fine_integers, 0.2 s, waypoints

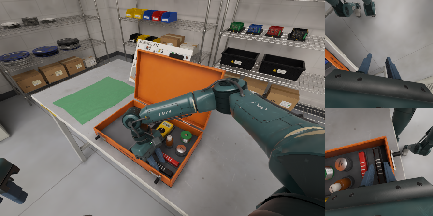R 374 -154 40, -42 -23 -88, -49 87 1, 28. L 363 217 195, 1 -1 -100, 26 96 0, 40. Base. Head -26 40. Camera 106 -37 560, 69 -34 -64, -44 -90 0
37385,-15418,4019,6713,-25622,1656,2818,36306,21737,19459,4144,31026,-60,4017,0,0,0,-4547,6993

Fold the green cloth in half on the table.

37217,-15906,7135,7859,-25593,1574,3213,36284,21744,19478,4137,31025,-39,4017,11,23,-4,-4547,6992
